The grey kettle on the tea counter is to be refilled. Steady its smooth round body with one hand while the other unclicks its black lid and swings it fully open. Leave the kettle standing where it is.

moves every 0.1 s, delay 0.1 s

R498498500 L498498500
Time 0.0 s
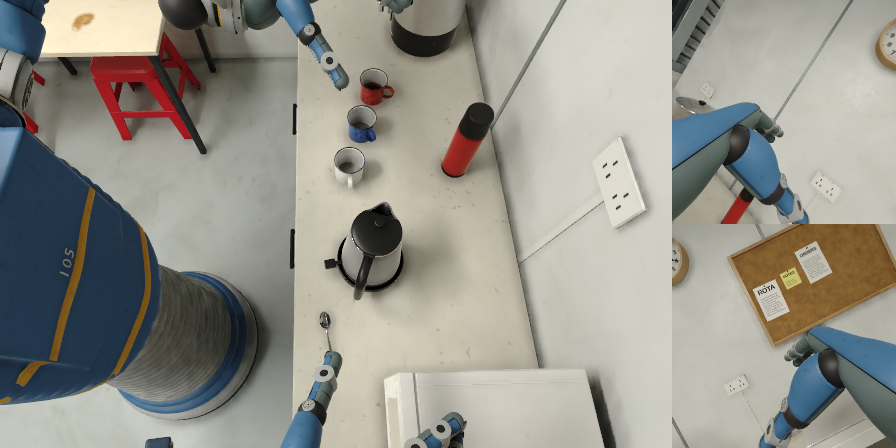C567 R520651252558537573581465453154t526483696i537667699m507668700r478668694e391608138 L518628392580530449441527424154t526517696i537333699m507332700r478331694e377610485

Ri499500500m500497500
Ri496500500m500469498r500484502
Ri493500499m501430477r500434490
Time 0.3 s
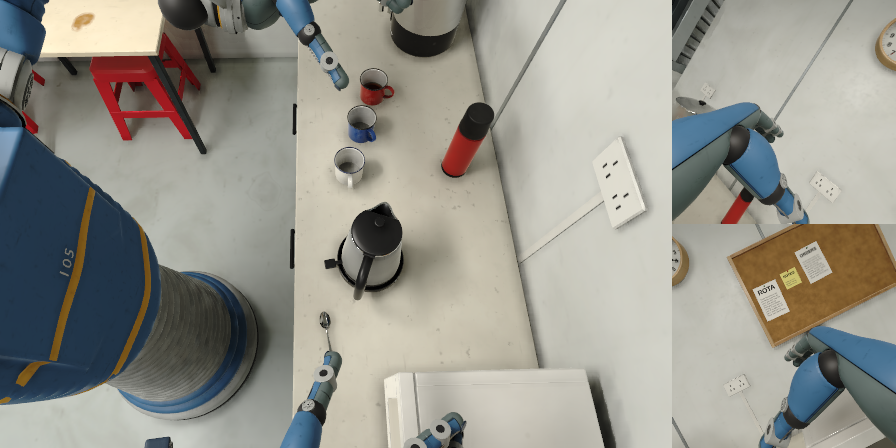C567 R520651252558537573581465453154t526483696i537667699m507667700r478668694e390608138 L518628392580530449441527424154t526517696i537333699m507332700r478331694e377610485

Ri491500499m503414440r502406454 L499499500
Rm503437432r504419417
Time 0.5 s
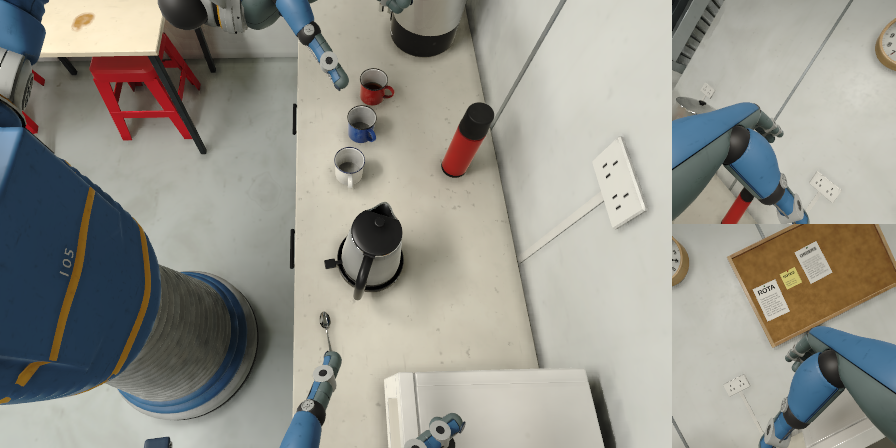C567 R520651252558537573581465453141t526483696i533666698m507633696r478644695e390608138 L518628392580531449441527424154t526517696i537333699m507332700r478331694e377610485

Rm503473451r504462425
hold
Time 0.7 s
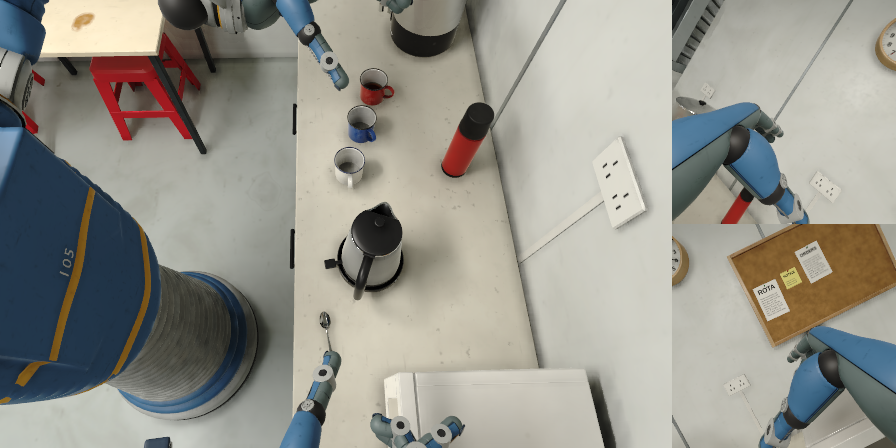C567 R520651252558537573581465453112t526482696i527667697m510573636r481566631e390608138 L518628392580531449441527424154t526517696i537333699m507332700r478331694e377610485

Rm500498490r500500488
Rm500499493
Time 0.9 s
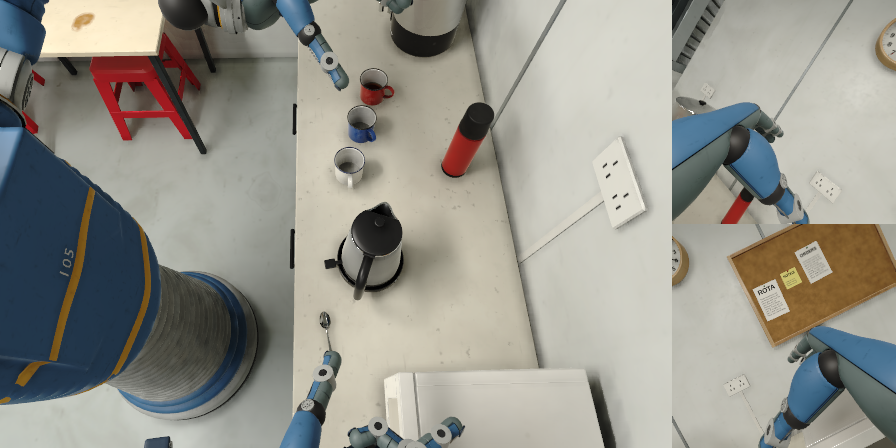C567 R520651252558537573581465453111t526482696i527667697m511570626r482564608e391608138 L518628392580530449441527424154t526517696i537333699m507332700r478331694e377610485

R499500501t500504501i500488502 L498500499
R499505510500500501500t500512502i500481502m500500498 L496511496500500501500
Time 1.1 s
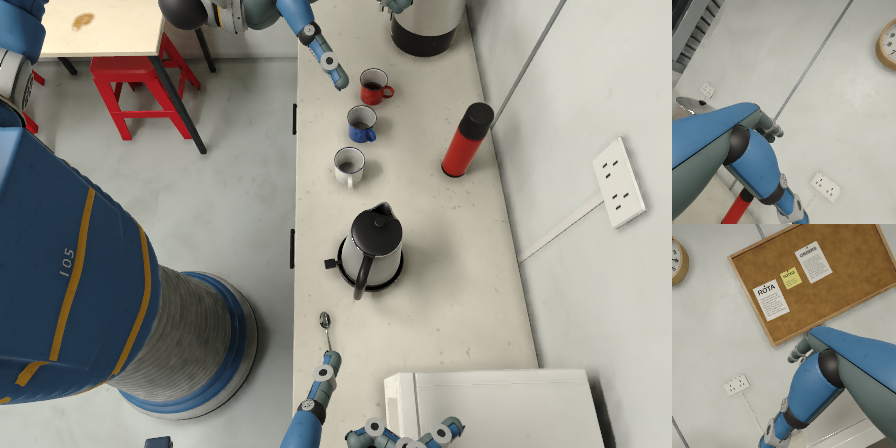C567 R520651252558537573581465453110t526482696i527667698m510570621r481564607e391608138 L518628392580531449441527424154t526517696i537333699m507332700r478331694e377610485

R498511523500500503500i500483501 L494524493500501503500
R498519539499501506500t500514500i500487500 L491542489500501505500
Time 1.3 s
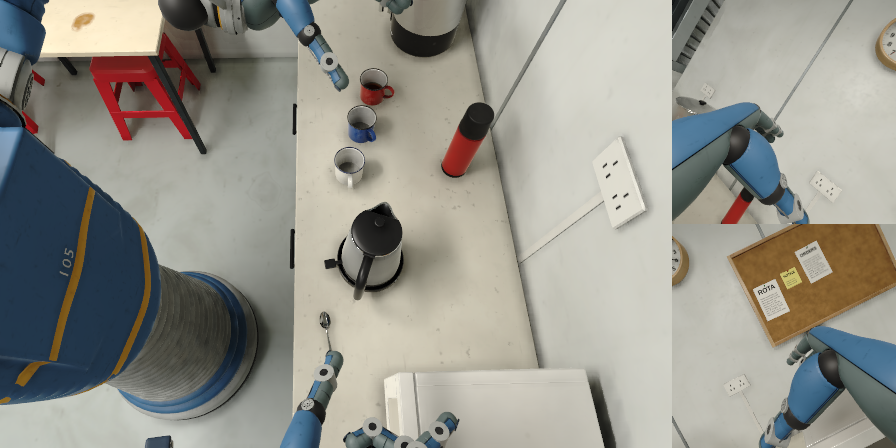C567 R520651253558537573581465454094t527490698i527651700m510570620r481564607e393607139 L518630391580531449441527424154t526517696i537333698m507332700r478331694e378610485

R498524551499501508500t500511500i500487500 L489554486500502507500
R498528559499501509500t500510499i500493500 L486563485500502508500
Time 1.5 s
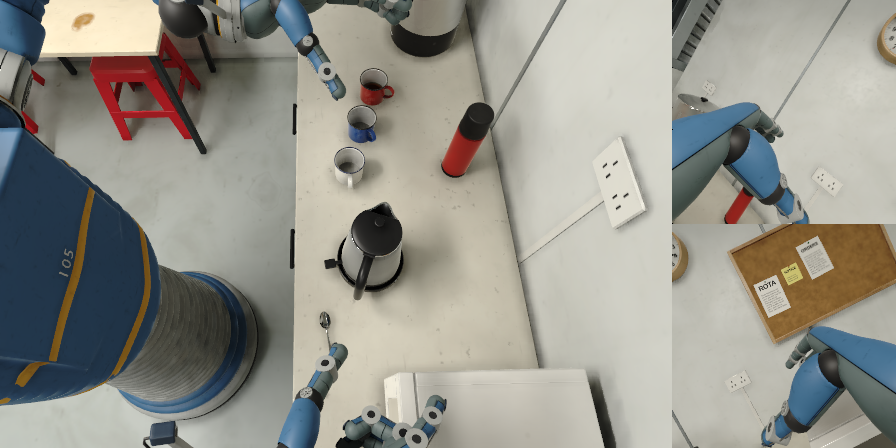C567 R520655260557539573582468453083t527498698i527645699m510570620r481564607e401602145 L516637389579533448440526425154t526517696i537333698m507332700r478331694e380611484

R497529562499501509500t500512500i500494500 L485564484499502508500
R496529562499501509500t500501500 L483565483499502508500
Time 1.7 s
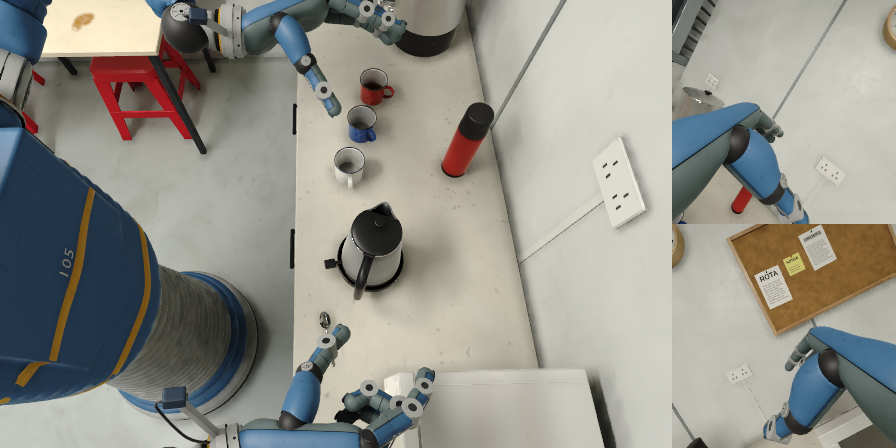C567 R520660269555542572583472453074t527504698i527638700m510570620r481564607e411597153 L515647387577537448438523425154t526517696i537333698m507332700r478331694e383612484

R496528562499501509500t500503500i500493500m500500498r500500498 L483565483500502509500e525510494
R496528561499501509500t500503500i500499500m500501500r500500499 L483565482500503509500e527509491
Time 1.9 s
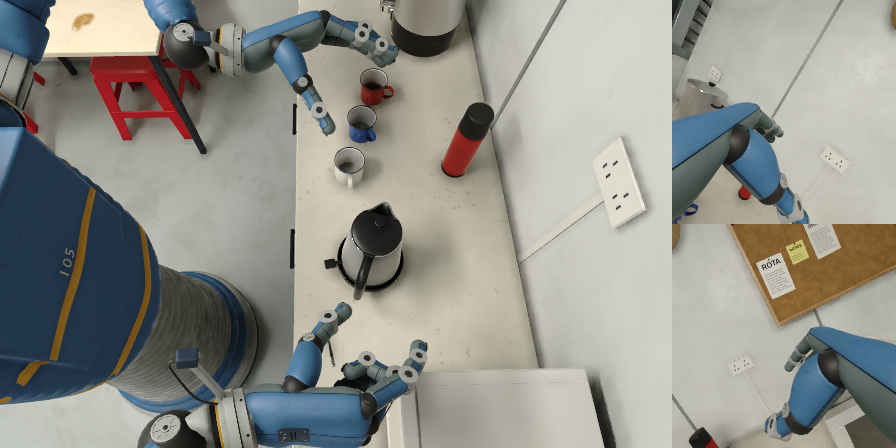C567 R520664277554544572584475452069t527509698i527637700m510570620r481564607e415594158 L513656385576538447437521425154t526517696i537333698m507332700r478331694e385612483

R496529561498501509500 L484565482500503509500e529509490
R497530560498501509500t500505500m500500501r500500501 L486565482500503509500e532509488
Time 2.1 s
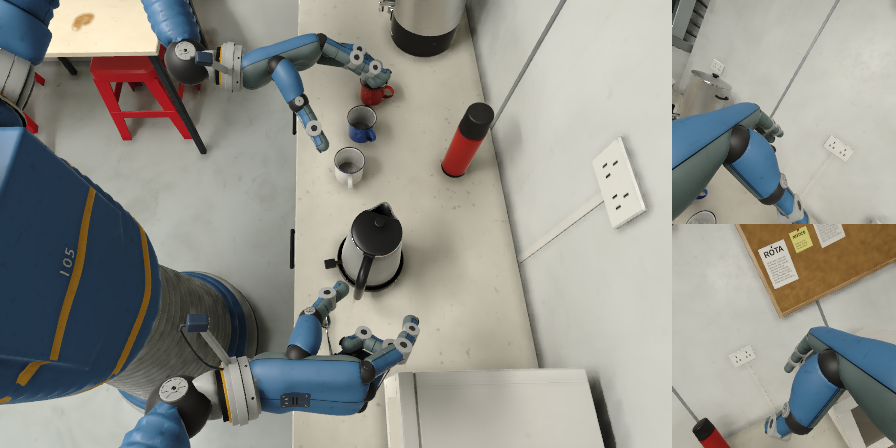C567 R519668287552547571585479451067t527509698i527633700m510570619r481564606e424591169 L510666382573542446436518426154t526517696i537333698m507332700r478331694e389614482

R497530560499500509500e544500565 L486566481500503509500e535510486
R498531560499500509500e541506564 L488565480500503509500e538512483
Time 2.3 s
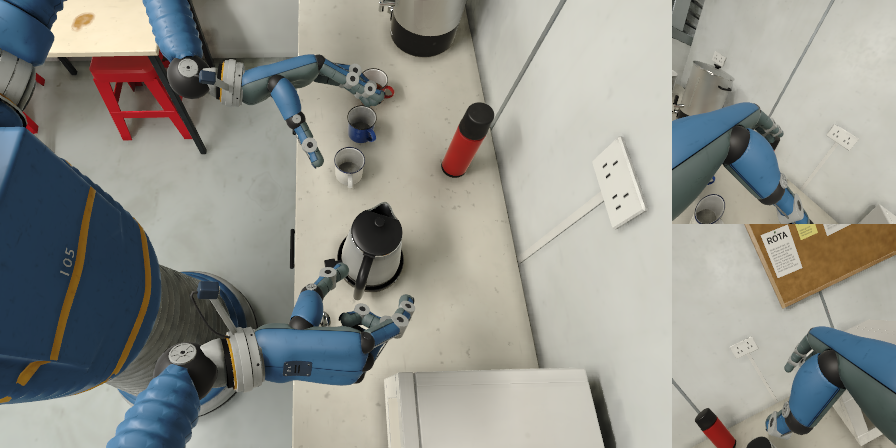C567 R519675299550551570585484451065t527512698i527636700m510570620r481564606e435589185 L507680379570545445434514427154t526517696i537333698m507332700r478331694e396617480

R499532558499500508500 L489566479500502510500e540513481
R500533557499501508500 L491566479500502510500
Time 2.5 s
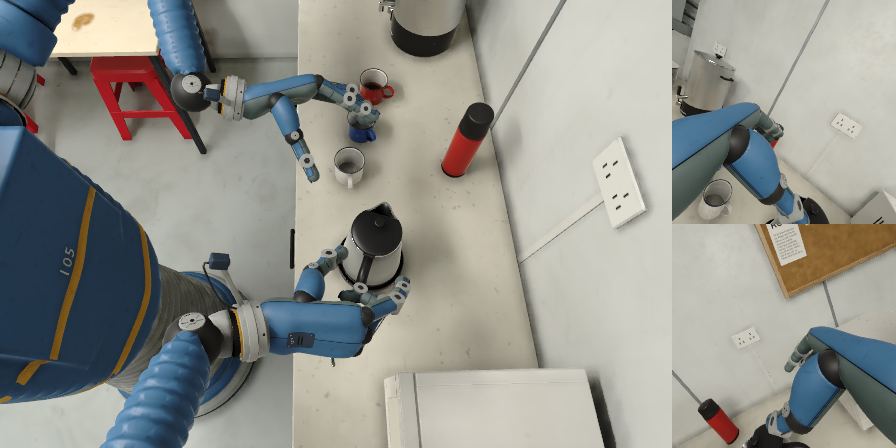C567 R519681309548554569586488450064t527513698i527636700m510570620r481564606e442590195 L506691376567548444432511427154t526517696i537333698m507332700r478331694e402619477

R501534556499501508500 L493565479500502509500
R502532551500500508500 L496560479501502508500
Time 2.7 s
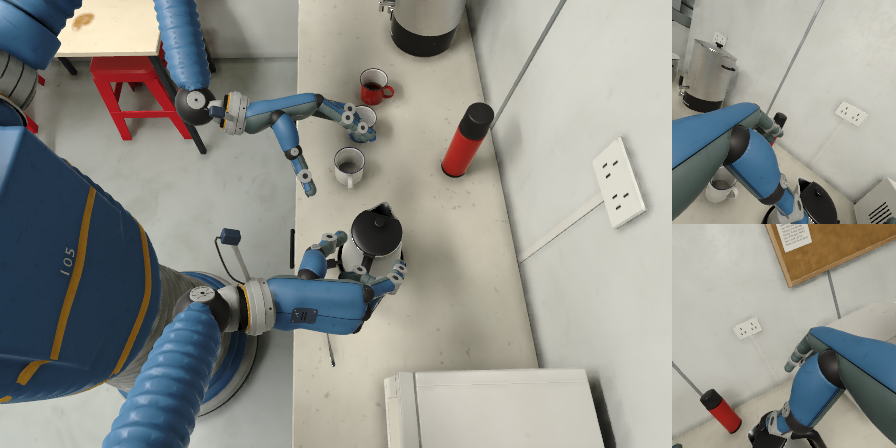C567 R519685316546556569586491450064t527513698i527636700m510570620r481564606e444591200 L505700373565551444431508428154t526517696i537333698m507332700r478331694e406621475

R503530545500500507500 L498553480501502508500
R504525534500500506500 L500542482501502507500
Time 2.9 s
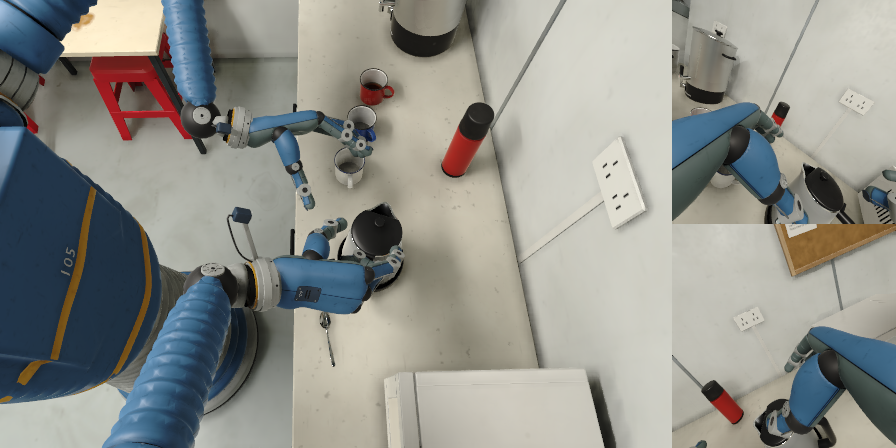C567 R519692327543559568586496449064t527513698i527636700m510570620r481564606e450594214 L504713369562554443430504428154t526517696i537333698m507332700r478331694e416625469

R503519525499500505500 L501532485
R502511514 L500519490500501504500
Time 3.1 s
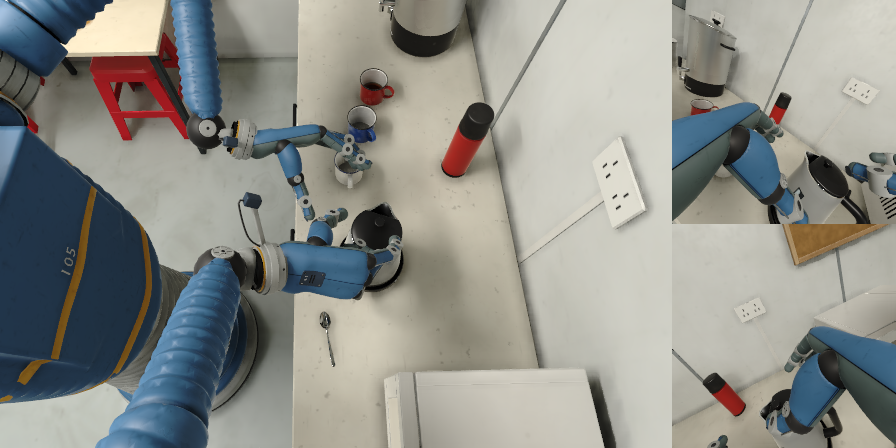C567 R520697333541561568586499449064t527513698i527636700m510570620r481564606e452596220 L504720367559556442429502429154t526517696i537333698m507332700r478331694e420627466

hold
R499500500500500500500
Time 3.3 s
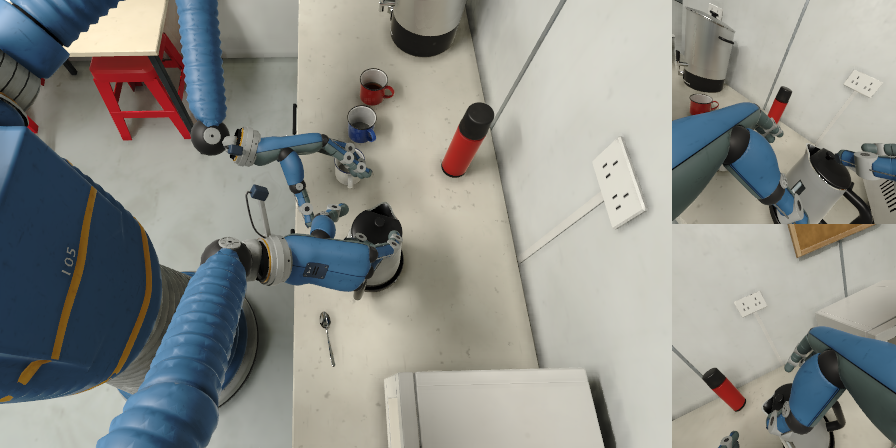C567 R520699336540562568586500449064t527513698i527636700m510570620r481564606e453597222 L504724365558557442429500429154t526517696i537333698m507332700r478331694e422628465

L498499499
hold
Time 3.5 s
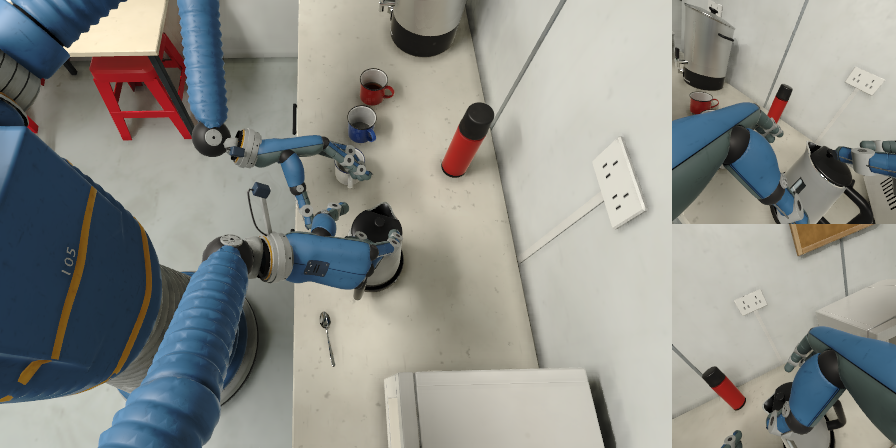C567 R520699336540562568586500449064t527513698i527636700m510570620r481564606e453597222 L504724365558557442429500429154t526517696i537333698m507332700r478331694e421628465

hold
hold
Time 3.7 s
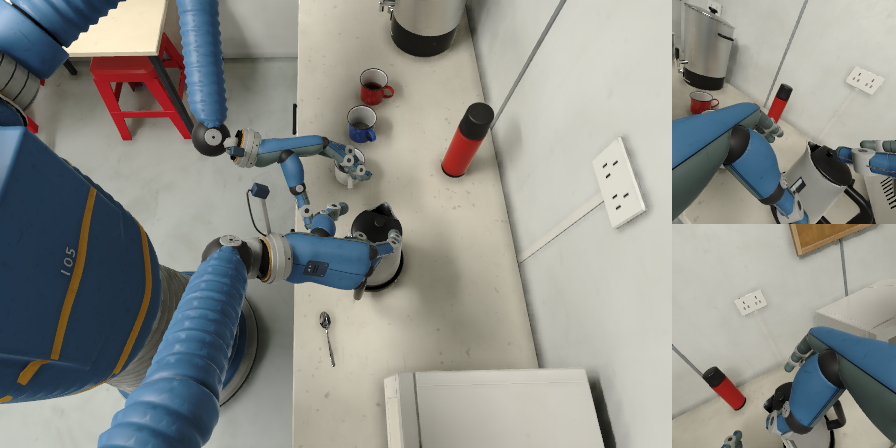C567 R520699336540562568586500449064t527513698i527636700m510570620r481564606e453597222 L504724365557558442429500430154t526517696i537333698m507332700r478331694e421628465

L499498499
R499497498 L498497499
L498497498
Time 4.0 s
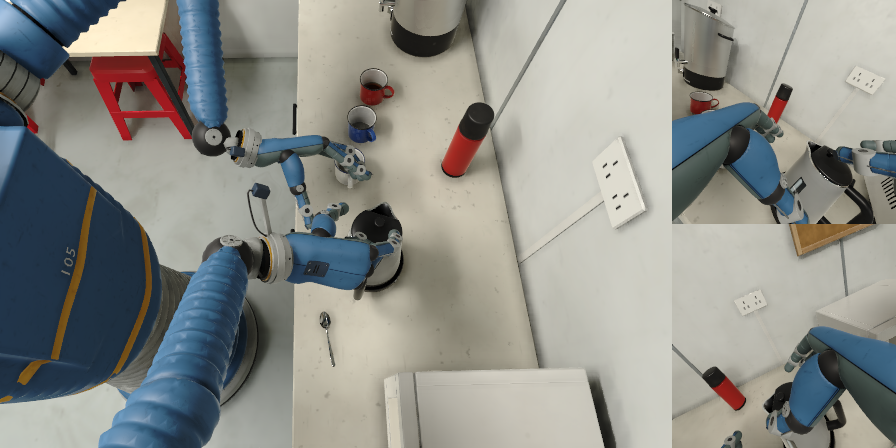C567 R520699336540562568586500449064t527513698i527636700m510570620r481564606e453597222 L504724365557558442429500430154t526517696i537333698m507332700r478331694e421628465

R498497498
hold
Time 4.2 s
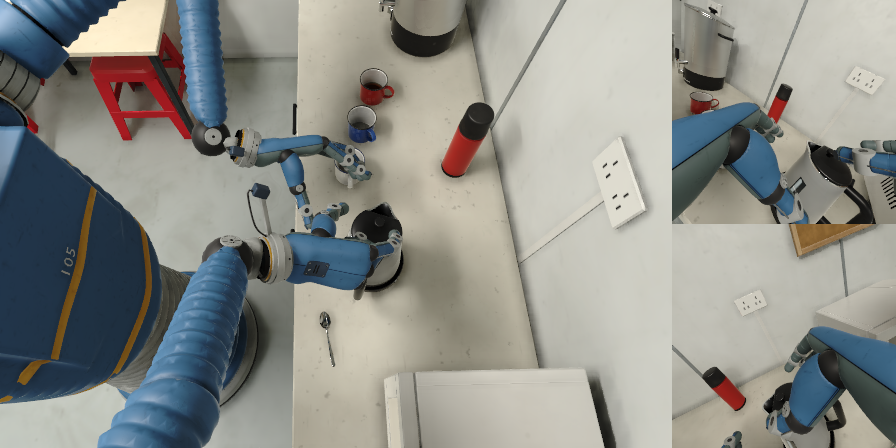C567 R520699336540562568586500449064t527513698i527636700m510570620r481564606e453596221 L504724365557558442429500430154t526517696i537333698m507332700r478331694e421627465

L499498499
R499498499
hold
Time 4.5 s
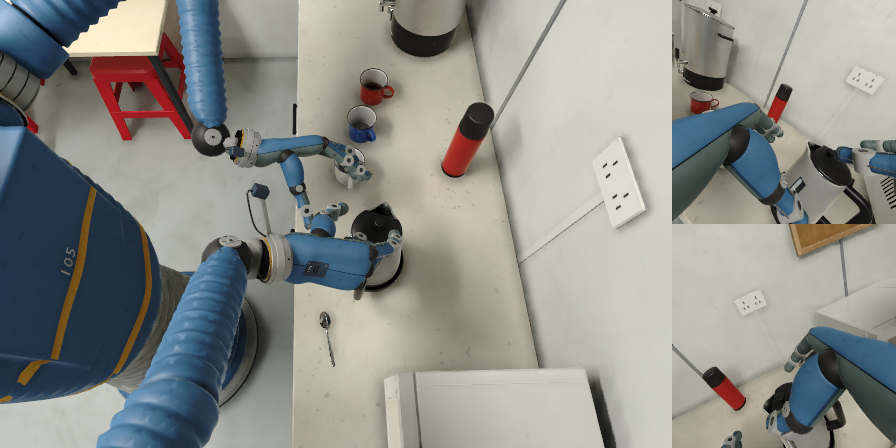C567 R520699336540562568586500449064t527513698i527636700m510570620r481564606e452596221 L504724365557558442429500430154t526517696i537333698m507332700r478331694e421627465

R500499499t500508500i500492500 L501500497
R502502500t500512500i500487500 L505505492
R504505502t500512500i500487500 L511510486
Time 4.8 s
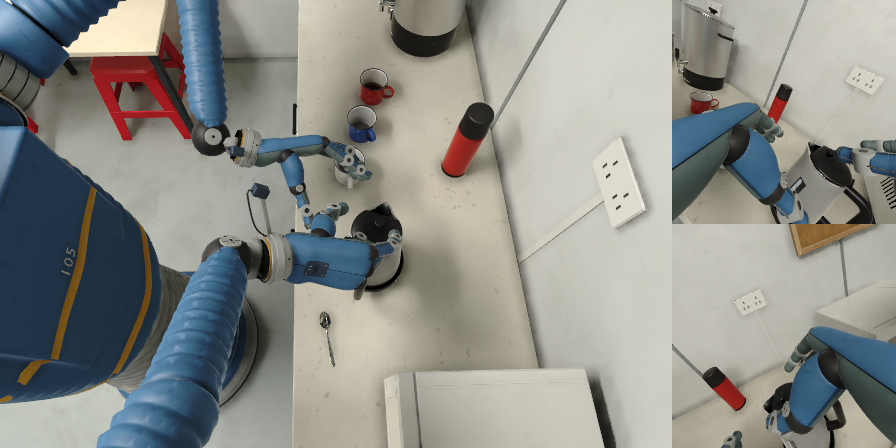C567 R520699336540562568586500449058t527517698i527632700m510570620r481564606e453597222 L504724365557558442429500430154t526517696i537333698m507332700r478331694e422628464

R506508504t500510500i500488500 L515514482
R507510505t500509500i500489500 L517515480500501499500
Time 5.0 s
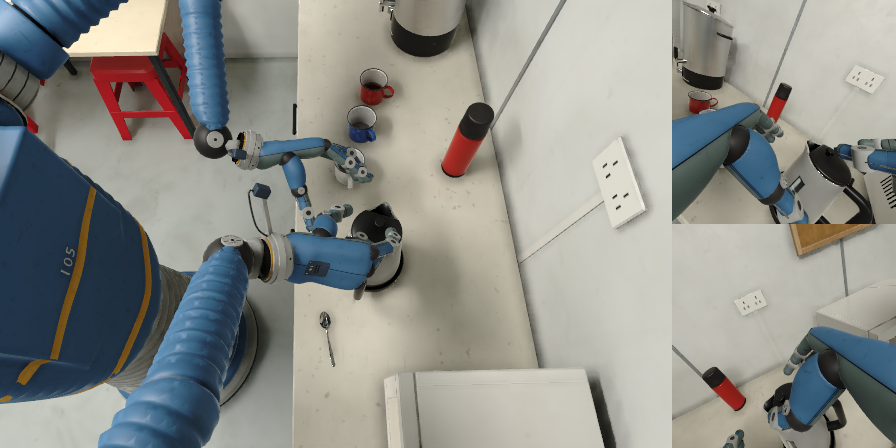C567 R521700336540562568586500449046t527525698i527623700m510570620r481564606e453598222 L506726362557558442429500430154t526517696i537333698m507332700r478331694e426629461

R507510505t499509500i500489500 L517517480e523516477
R507510505t500509500i501489500 L517516480e522514478
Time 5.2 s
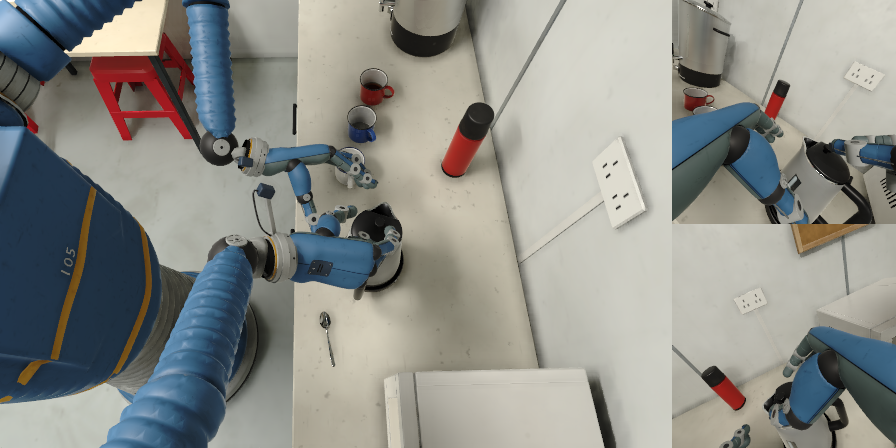C567 R523702337540562568586500449037t527530698i527616700m510570620r481564606e454599224 L509729359557557442429500430154t526517696i537333698m507332700r478331694e430631458

R506510505t500511500i500496500 L517517479e522515477
R506511505t500505500i500496500 L517516479e522513475
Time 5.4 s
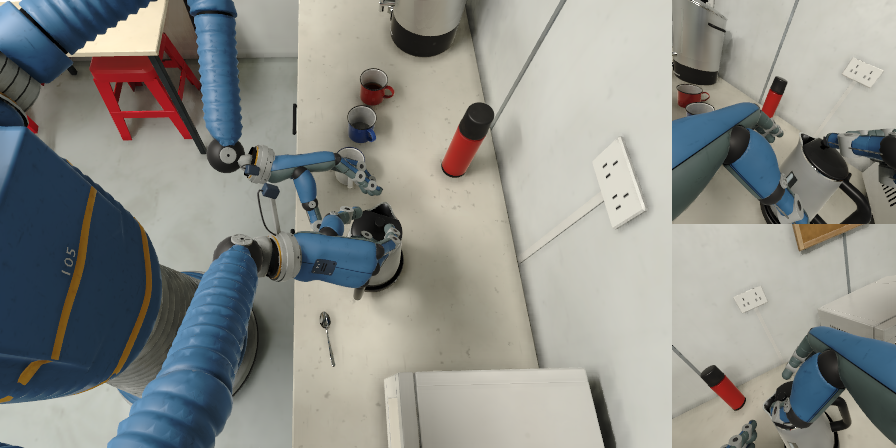C567 R524704338540562568586500449029t526535698i528610700m511570620r481564606e455601225 L513732356557557441428500430154t526517696i537333698m507332700r478331694e433633454

R506511505t500505500 L517517479501500500500e521514475
R505511505t500502499i500496499m500500499r500500499 L517516479
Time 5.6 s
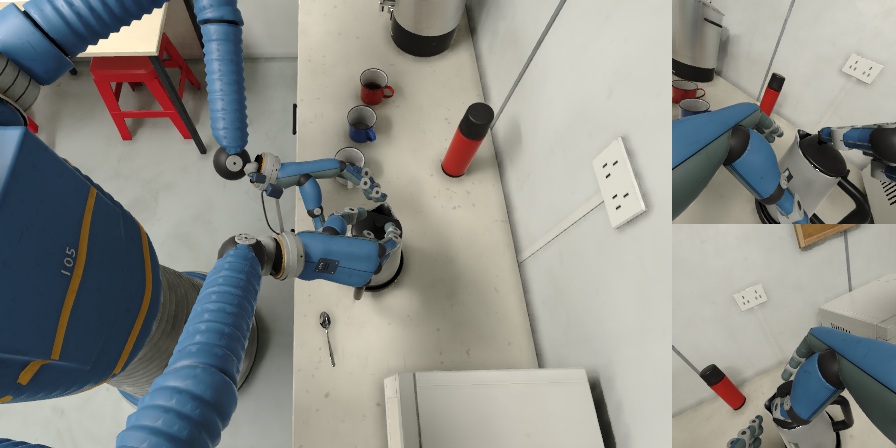C567 R525706339540562568586500449024t526540698i528610700m511570620r481564606e456603226 L516735353557557441428500430154t526517696i537333698m507332700r478331694e436635451

R505512505500501500500t500502500i500498500m500500501r501500500 L517517480
R504512504t500503499i500496499m500500499r500500499 L516516480
